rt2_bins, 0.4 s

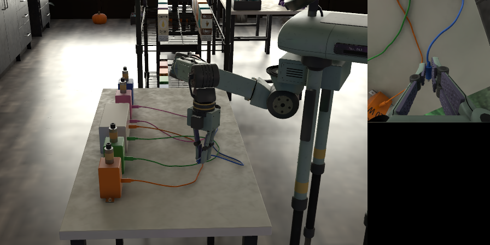R 348 414 95, 0 3 -100, -100 10 0, 11. Base. Camera -204 1655 793, 41 -82 -40, -90 -44 0

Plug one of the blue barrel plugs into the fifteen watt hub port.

0 192 89 128 127 128 71 255 128 128 128
